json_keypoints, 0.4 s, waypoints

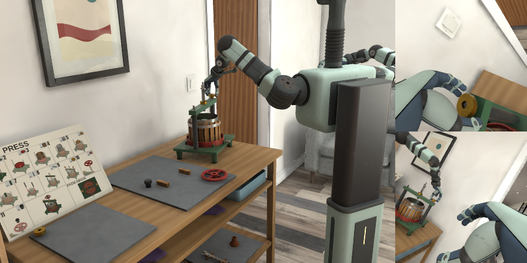R 428 -302 357, 6 67 -74, 60 57 57, 60, tips 12 3 105, 20 75 105, 6 76 105, -8 34 55. L 637 238 275, 1 1 -100, -96 -27 -1, 48, tips 12 -9 104, 20 -70 105, 5 -70 105, -8 -34 55. Base. Camera -1009 984 643, 89 -35 -30, -38 -92 -5
{"right": {"points": [419.9, -382.4, 445.8, 403.7, -325.2, 334.1, 451.5, -279.3, 379.5], "thumb": [12.2, 2.8, 104.6], "index": [19.7, 75.5, 105.2], "middle": [5.6, 75.8, 105.3], "ring": [-8.3, 33.7, 55.2]}, "left": {"points": [636.2, 236.6, 394.7, 604.3, 228.6, 274.3, 670.1, 247.3, 275.0], "thumb": [12.4, -8.7, 104.3], "index": [20.0, -69.7, 105.2], "middle": [4.9, -69.6, 105.3], "ring": [-8.2, -33.5, 55.3]}, "base": [0.0, 0.0, 0.000]}

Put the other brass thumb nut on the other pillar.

{"right": {"points": [419.9, -382.6, 445.8, 403.6, -325.6, 333.9, 451.6, -279.5, 379.6], "thumb": [12.3, 2.5, 104.6], "index": [19.7, 75.6, 105.2], "middle": [5.6, 76.0, 105.3], "ring": [-8.4, 33.7, 55.3]}, "left": {"points": [638.0, 236.4, 502.5, 606.3, 229.5, 382.0, 672.0, 248.2, 383.0], "index": [20.1, -69.6, 105.2], "middle": [4.9, -70.3, 104.6], "ring": [-8.2, -33.5, 55.4]}, "base": [-0.1, 0.3, 0.000]}
